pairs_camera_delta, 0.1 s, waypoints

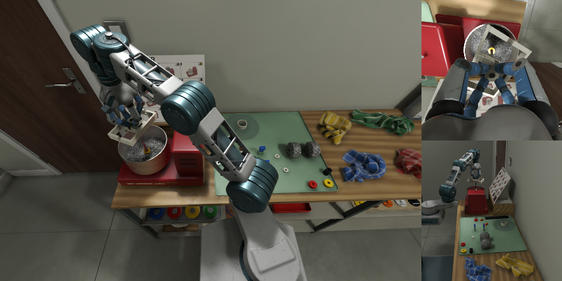R -286 -76 638, 0 62 79, -77 -50 39, 22, tips 0 -20 156, 21 0 156, 0 21 156, -20 0 156. Base. Camera 774, 0 -62 -79

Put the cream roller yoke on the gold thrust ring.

position x=+0 y=+1 z=+1 grip=-15 thumb thumb_x=+0 thumb_y=+19 thumb_z=-10 index index_x=-30 index_y=-1 index_z=-18 middle middle_x=-1 middle_y=-30 middle_z=-20 ring ring_x=+31 ring_y=-1 ring_z=-21 | base forward=+0 left=+0 turn_left=+0.0
